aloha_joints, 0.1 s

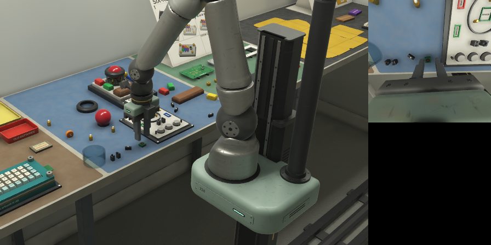R joints 68 8 -3 141 0 31 15, 140 -293 39, 0 0 -100, -100 -6 0, 28. Torso joints 447. Base. Camera 1028 763 883, -62 -61 -50, -71 70 3
[1.183, 0.136, -0.060, 2.455, 0.008, 0.549, 0.259, 0.26, 0.447, 0.000, 0.000, 0.000]

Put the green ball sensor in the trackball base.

[1.211, 0.151, -0.020, 2.449, 0.013, 0.543, 0.231, 0.26, 0.447, 0.000, 0.000, 0.000]
